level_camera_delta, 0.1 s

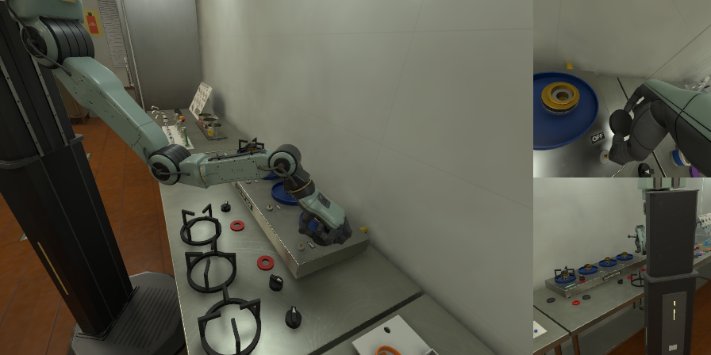R 179 477 509, 0 100 -1, 93 0 -38, 30, tips 21 22 132, 22 90 132, 8 53 76, -13 51 68. Base. Camera 603, 2 48 88, 100 -4 0

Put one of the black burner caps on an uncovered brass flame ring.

R513482550500500500485t501515497i502486497m500500501r500499500 B500500500
